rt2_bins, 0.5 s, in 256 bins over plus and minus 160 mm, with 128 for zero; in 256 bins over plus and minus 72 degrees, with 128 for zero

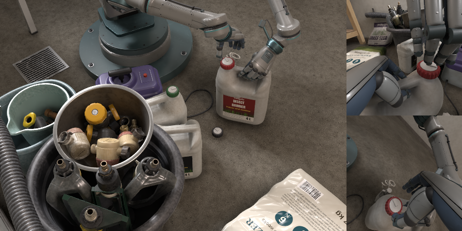R 524 198 336, -1 -1 -100, -50 87 -1, 63, tips 15 8 122, 21 87 123, 4 87 123, -13 87 119, -28 88 105. L 571 244 248, -37 -45 -81, -70 71 -8, 11, tips 10 -30 121, 18 -61 122, 2 -51 122, -12 -49 119, -29 -52 106. Camera 1561 -382 1410, -60 21 -77, 39 92 -5

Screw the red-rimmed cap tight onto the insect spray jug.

0 128 129 122 128 128 129 81 128 128 128 128 128 128 128 128 128 128 128 128 128 128 128 128 128 128 128 128 128 255 128 128 128 128 128 128 128 128 128 128 128 128 128 128 128
